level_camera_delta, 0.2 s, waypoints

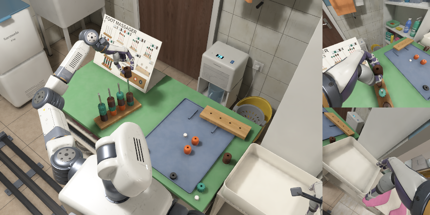R 484 914 371, 0 100 0, 48 0 88, 96, tips 15 -12 123, 21 106 124, 4 106 125, -13 107 122, -28 104 102. L -156 914 1013, 32 87 -39, -78 0 -63, 29, tips 15 -24 124, 24 -67 125, 6 -68 125, -10 -43 56, -22 -42 51. Base. Camera 1186, 0 76 65, 100 0 0

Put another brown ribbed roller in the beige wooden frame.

R500500500 L494506503500500500485t501486497i499507498m500506498r500501500l501501501 B500500500
